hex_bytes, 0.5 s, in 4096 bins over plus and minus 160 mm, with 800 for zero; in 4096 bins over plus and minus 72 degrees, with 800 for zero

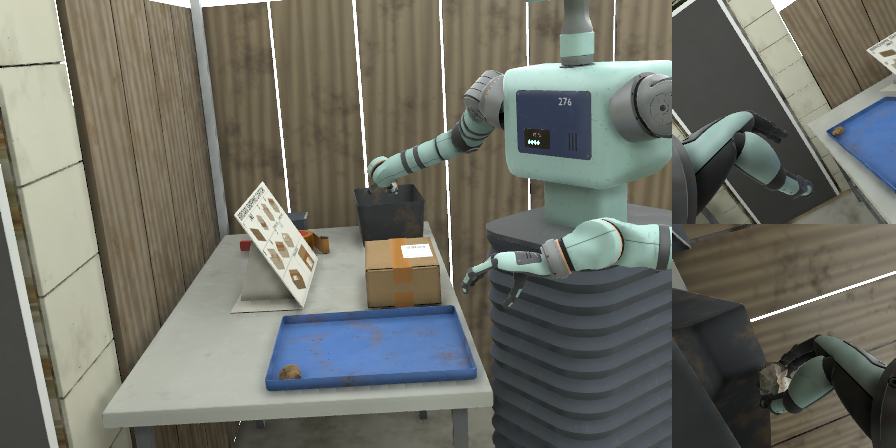R 147 464 2219, 38 74 56, -16 -54 83, 37, tips 13 10 104, 18 60 106, 3 60 105. L 224 432 1113, -49 82 29, 87 50 7, 66, tips 12 0 105, 18 -78 107, 3 -78 105. Base. Camera 660, -2 25 97, 100 8 0

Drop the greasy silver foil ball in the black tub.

8037F280E800800800B8B7F67C680A7FB8208058088138038008008008008008002D9800800800800800800800800800800800800
